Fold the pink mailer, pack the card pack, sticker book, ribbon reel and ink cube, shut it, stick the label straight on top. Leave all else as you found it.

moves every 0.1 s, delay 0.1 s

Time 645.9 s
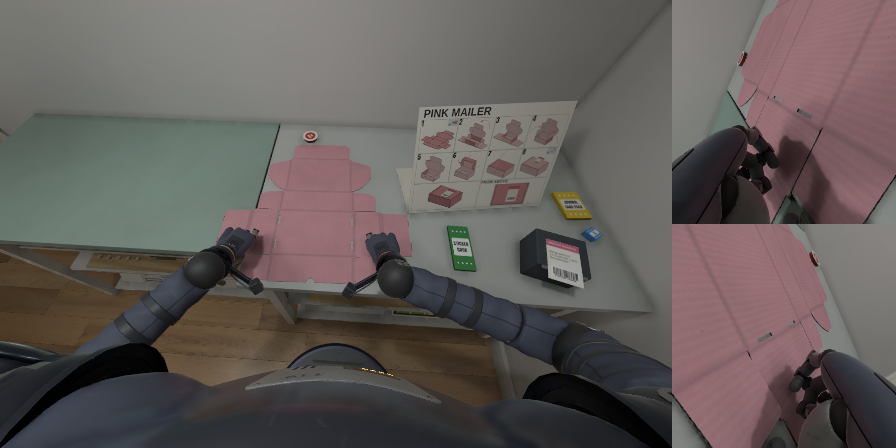C558 R531663323529594517467493594031t516516607i516579607m506544574r490540566l479539559e599615258 L435662327471594518461506408030t516484607i516421608m506456574r490460566l479461559e389611233 E504558

R500499500500500509500 L501507499
R501498500500500513500 L501507499500500499500
R501497500500500514500
R497499500500500510500 L504501500
R491502500500500505500 L508501500
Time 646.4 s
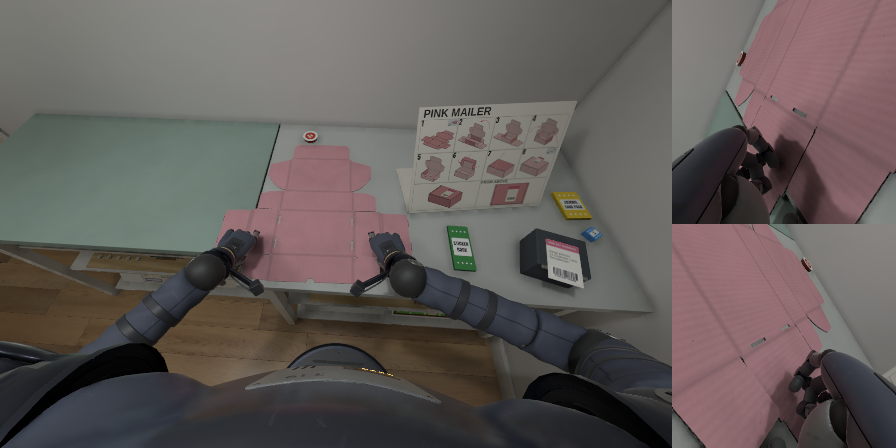C558 R530662323512598517469487594031t516516607i516579607m506544574r490540566l479539559e604612254 L435664327473594519461507408030t516484607i516421608m506456574r490460566l479461559e390612233 E504558

R488502501 L510501500
R491501501500500502500t501500500 L510501499500500498500i500501499
R492500500 L509501499500500493500t503500500
R493499500500500503500t507500500 L506500499500500486500t506500500
R493499500500500503500 L504499500499500482500t509499500
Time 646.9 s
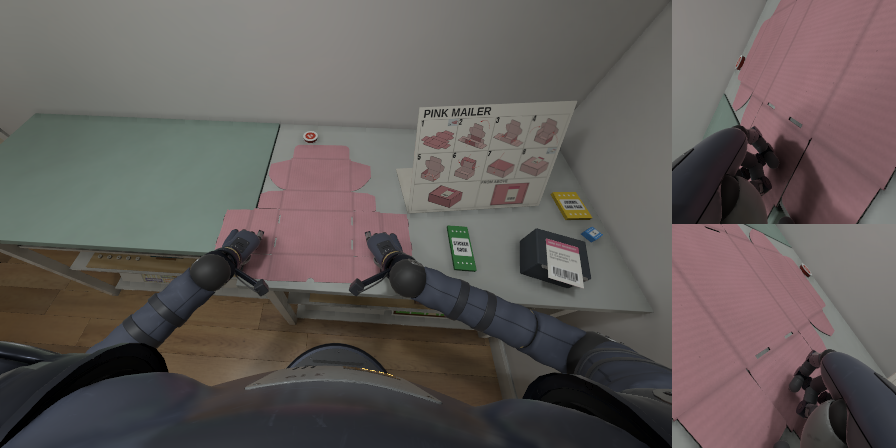C558 R527663323508598517470486594031t510515607i516579607m506544574r490540566l479539559e602614255 L438664327476595519461508408031t509485607i516422607m506456574r490460566l479461559e391612233 E504558

R493498499500500503500t510501499 L503499500499500480500t511499500i500500501
R493498499500501503500t512502499 L504498499500500480500t512499499
R493497500500501504500t513502499 L504496499500499480500t513499499
R493495500t514502499 L506493499499499484500t515499499
R491494499t515502498 L508490499499499490500t516498499
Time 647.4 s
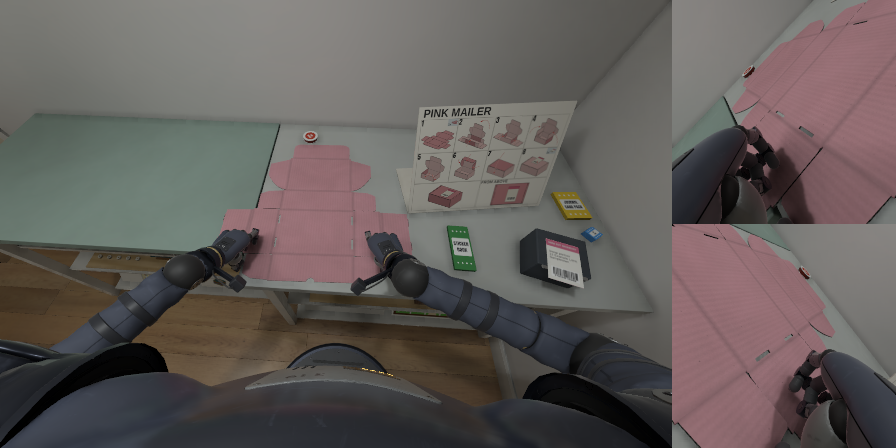C558 R526662324504598517470485594031t509515608i516579607m506544574r490540566l479539559e604613254 L439663327508598517464519409031t508485607i516422608m506456574r490460566l479461559e382603232 E504558

R490492499t516502498e495501505 L510488499500499497500t518498498
R488488499t518502497 L512486499501498503500t519498498
R486486499500501497500 L514486499501498509500t519498498
R484487500500501490500t519502497 L516488499500499513500t520499498
R483490500500501485500t519501497 L517491499500499515500
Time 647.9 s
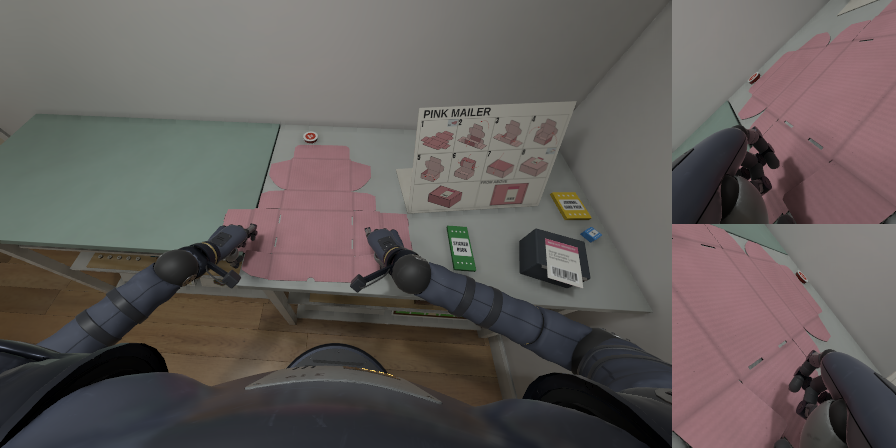C558 R526657324506598517469486594030t511516607i516579607m506544574r490540566l479539559e603612257 L440657327506598518464519409029t511483607i516422608m506456574r490460566l479461559e380602233 E504558

R482492500500501483500 L517493500500498516500t519500498
R487494500t518500497 L512496500500498512500t518501498
R495497500500501503500t517499498 L505499500500498505500t516502498
R503501499499498507500t514498498 L498502500499502501500t513504499
R508502498498493504500t512496499 L493502499498507501500t512505499
